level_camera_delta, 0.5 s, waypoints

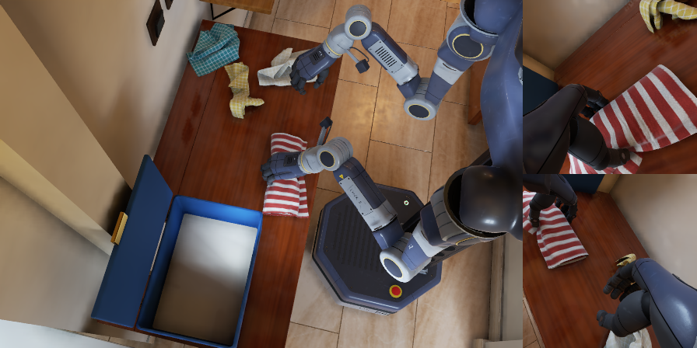R 159 1119 717, 1 100 -1, -93 1 -37, 26, tips 15 27 124, 21 67 125, 4 67 126, -13 68 122, -28 70 109. L 86 1208 491, 0 100 -1, 98 0 -18, 59, tips 18 -8 124, 21 -79 125, 3 -85 125, -13 -82 122, -28 -77 109. Base. Camera 1233, 2 93 37, 100 -2 0

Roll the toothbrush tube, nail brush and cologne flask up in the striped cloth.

R500500500500500500501t500500500i500500500m500500500r500499499l500500500 L500507500500500499485t499469495i500515498m501511498r501504500l500500500 B500500500
